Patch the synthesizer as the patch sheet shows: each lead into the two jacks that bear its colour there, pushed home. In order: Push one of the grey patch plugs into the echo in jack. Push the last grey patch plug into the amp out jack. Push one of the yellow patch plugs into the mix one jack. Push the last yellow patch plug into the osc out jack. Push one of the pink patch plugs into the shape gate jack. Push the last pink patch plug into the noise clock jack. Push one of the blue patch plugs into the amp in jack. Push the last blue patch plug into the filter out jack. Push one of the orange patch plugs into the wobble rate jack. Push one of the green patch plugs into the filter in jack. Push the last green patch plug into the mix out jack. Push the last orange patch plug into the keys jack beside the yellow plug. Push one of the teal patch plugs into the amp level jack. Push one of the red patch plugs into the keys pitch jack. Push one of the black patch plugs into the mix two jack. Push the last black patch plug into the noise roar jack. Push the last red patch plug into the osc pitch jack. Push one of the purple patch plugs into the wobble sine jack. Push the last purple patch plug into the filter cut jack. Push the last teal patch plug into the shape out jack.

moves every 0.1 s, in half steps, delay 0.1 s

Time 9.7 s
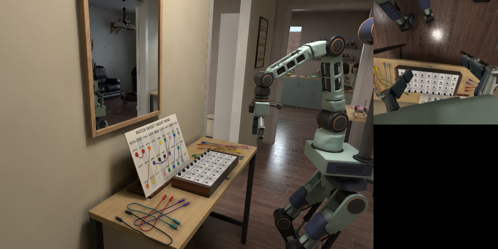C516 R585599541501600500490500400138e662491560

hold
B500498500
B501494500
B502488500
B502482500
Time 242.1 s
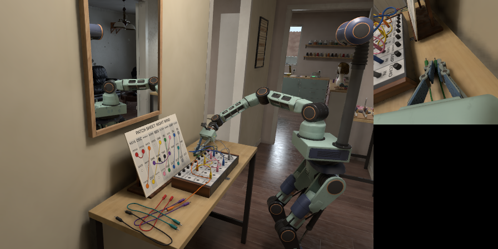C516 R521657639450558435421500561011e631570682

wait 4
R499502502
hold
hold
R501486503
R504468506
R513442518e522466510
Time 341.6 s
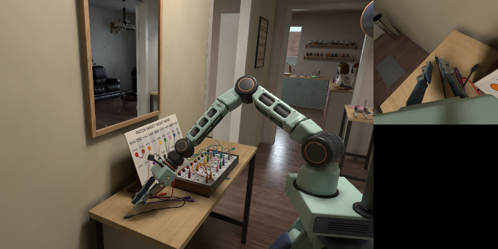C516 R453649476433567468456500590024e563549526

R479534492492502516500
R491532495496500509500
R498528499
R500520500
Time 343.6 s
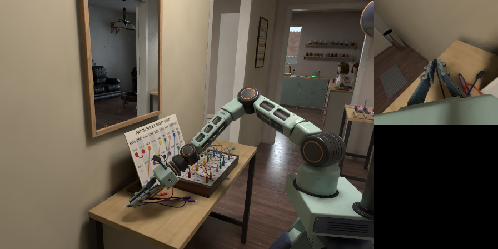C516 R456638473426558465457500590010e572544530

R524402477
R514400480
R503398480
R496398483
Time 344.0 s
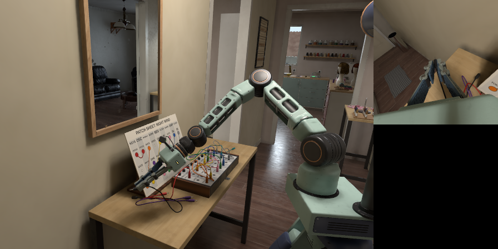C516 R461617469427558465457500590010e579525522

R488396487
R485400490
R479398492e522452455
R479400492e518460458
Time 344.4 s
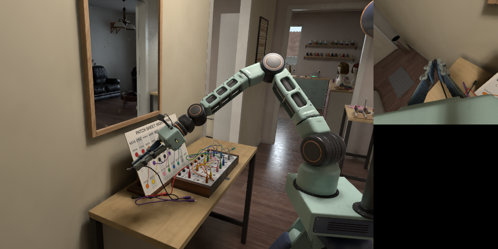C516 R459595466427558465457500590010e585511511

R478400496
R478398496501498498500
R480400497502498494500
R485396499505496491500
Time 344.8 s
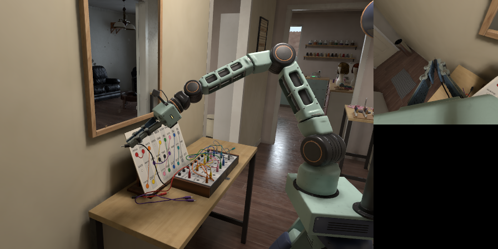C516 R454573465428560464456500590010e587503500

R494400500506494490500
R501418503506494490500
R505442504506496490500e493496485
R509454504505496491500
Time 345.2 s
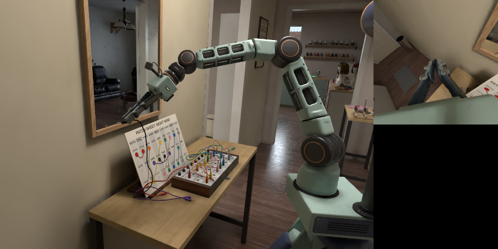C516 R453554465434567465452500588010e586500492

R512460502505496491500
R512470502503496493500
R510478502502498494500
R507470503502498494500
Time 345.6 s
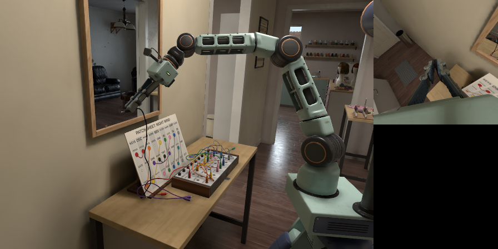C516 R456546466440572465450500587010e586499490

R508458501505496493500
R512454502505494491500
R514458503505496491500
R514468503503498493500
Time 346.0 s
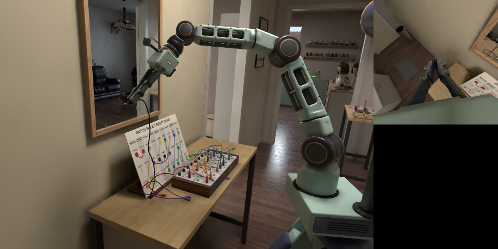C516 R458537466445576466448500585010e583500488

R509482499502498494500
R504492501
hold
hold
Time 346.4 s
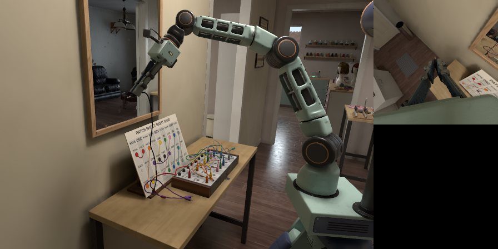C516 R459534467448578467447500585010e581500487

R501500498
hold
hold
hold
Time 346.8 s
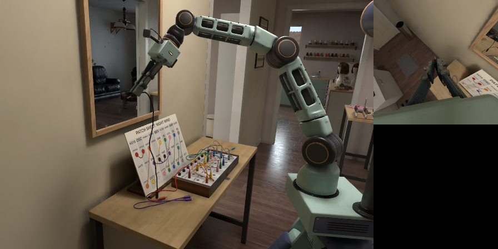C516 R460534467448578467447500585010e582500487

hold
hold
hold
hold
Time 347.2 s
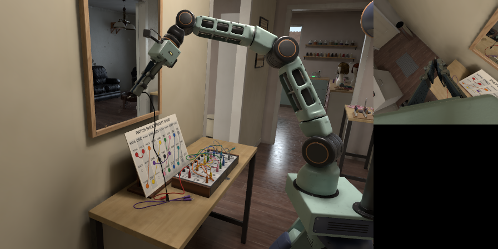C516 R460534467448578467447500585010e582500487

hold
hold
hold
hold
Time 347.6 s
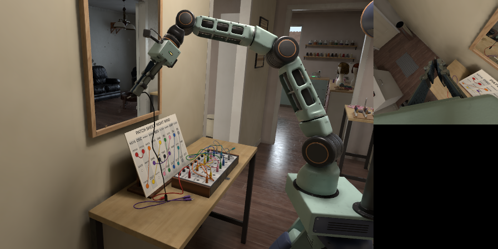C516 R460534467448578467447500585010e582500487

hold
hold
hold
hold
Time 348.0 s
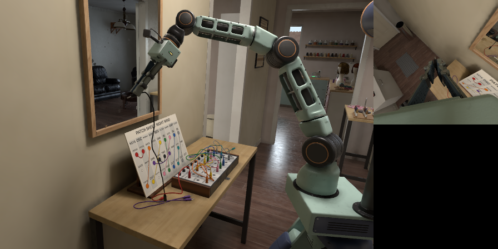C516 R460534467448578467447500585010e582500487

hold
hold
hold
hold
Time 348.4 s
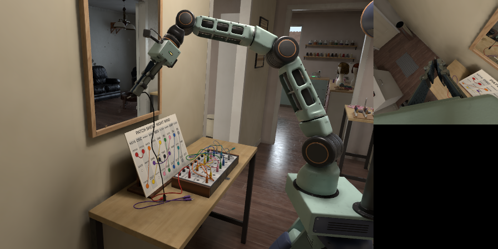C516 R460534467448578467447500585010e582500487

R499492502
R499482504
R501470503
R507464498
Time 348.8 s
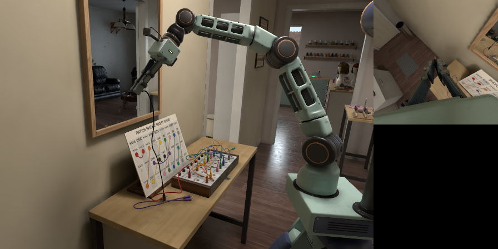C516 R459531467448578467447500585010e580501487

R520466493502500501500
R532474489503498499500
R540482485504498495500
R542488486505496491500
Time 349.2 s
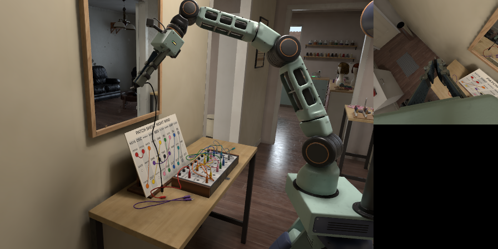C516 R465524465448579467446499584010e584498484

R538492489507494488500
R536496490509494486500
R538512489510492485500e500500496
R546526486513492483500e510494495
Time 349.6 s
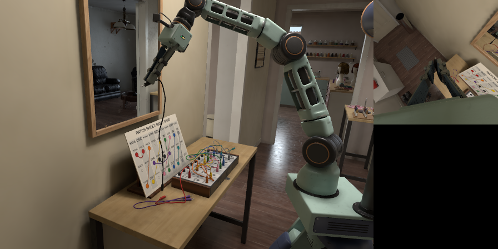C516 R473523463456585470443499582010e585497482

R554536488513492483500e518490487
R555542485513490482500e520490482
R547550488514490480500e507494488
R534558494514490480500e496498494
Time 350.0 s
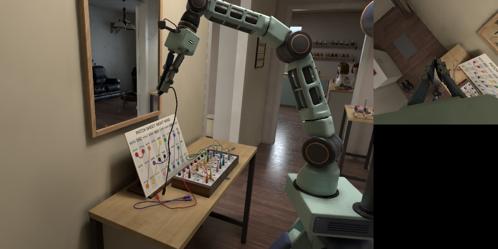C516 R484532460469592477437499578010e589495479

R528566500514490480500e487504499
R522568504516490480500
R516556504515492484500
R511542504511494489500
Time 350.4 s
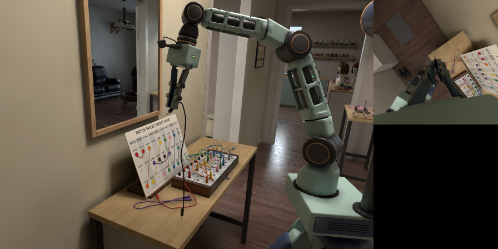C516 R490546460485598486431500573010e586496479

R509528504507496492500
R507524503505498493500
R507522503504498495500
R510526508507496494500
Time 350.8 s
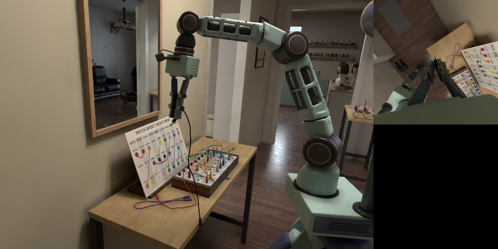C516 R492552461491599491430500571010e585496479

R520542521512494490500
R529562530516492485500
R537576544520488482500
R541580554523488479500e492506510
